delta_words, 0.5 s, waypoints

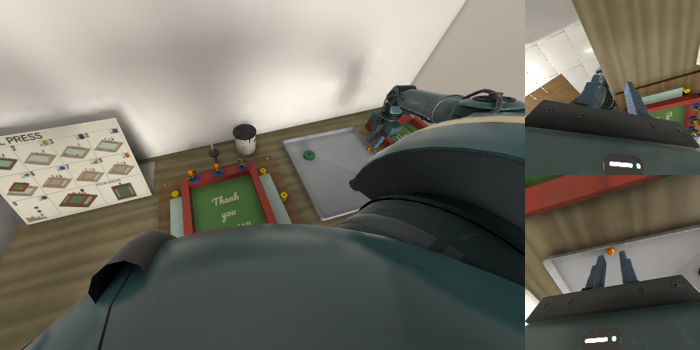R 470 510 557, 7 100 2, 28 0 -96, 25. L -449 328 -7, 0 100 -1, 24 1 97, 45. Base. Head -31 53. Camera 1365, 0 80 60, 100 0 0

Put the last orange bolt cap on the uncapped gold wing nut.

R left 3 down 33 away 3 tipaway 1 tipright 2 open 3 B500500500
